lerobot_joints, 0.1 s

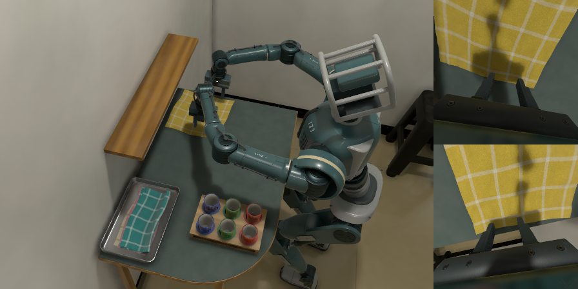R joints 89 28 -91 66 88 -86 -63, 593 -186 805, 5 1 -100, 98 20 6, 47. L joints 91 7 -94 61 89 -85 -24, 565 15 807, 7 1 -100, -98 -20 -7, 47. Torso joints 251. Base. Camera 56 998 2064, 25 -57 -78, -90 -43 2
{"right_j1.pos": 89.1, "right_j2.pos": 28.0, "right_j3.pos": -91.0, "right_j4.pos": 66.1, "right_j5.pos": 88.4, "right_j6.pos": -85.6, "right_j7.pos": -63.3, "right_grip.pos": 43, "left_j1.pos": 90.9, "left_j2.pos": 6.7, "left_j3.pos": -94.0, "left_j4.pos": 61.2, "left_j5.pos": 89.3, "left_j6.pos": -85.1, "left_j7.pos": -23.6, "left_grip.pos": 43, "t1.pos": 250.8, "forward.pos": 0.0, "left.pos": 0.0, "turn_left.pos": 0.0}

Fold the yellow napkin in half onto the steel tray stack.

{"right_j1.pos": 88.5, "right_j2.pos": 23.9, "right_j3.pos": -91.1, "right_j4.pos": 58.4, "right_j5.pos": 88.5, "right_j6.pos": -86.2, "right_j7.pos": -67.0, "right_grip.pos": 43, "left_j1.pos": 89.7, "left_j2.pos": 4.2, "left_j3.pos": -93.5, "left_j4.pos": 53.9, "left_j5.pos": 89.9, "left_j6.pos": -85.4, "left_j7.pos": -28.6, "left_grip.pos": 43, "t1.pos": 250.8, "forward.pos": 0.0, "left.pos": 0.1, "turn_left.pos": 0.0}
